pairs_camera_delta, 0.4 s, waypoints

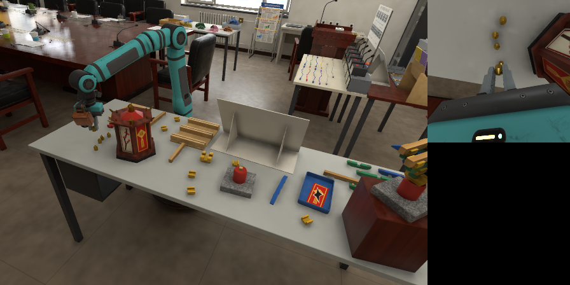R -564 -71 1170, -7 83 55, 100 1 10, 17. Camera 1518, 7 -83 -56

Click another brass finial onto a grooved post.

position x=+67 y=-94 z=-73 rotation rx=+1.0 ry=-12.8 rz=-8.5 grip=-17
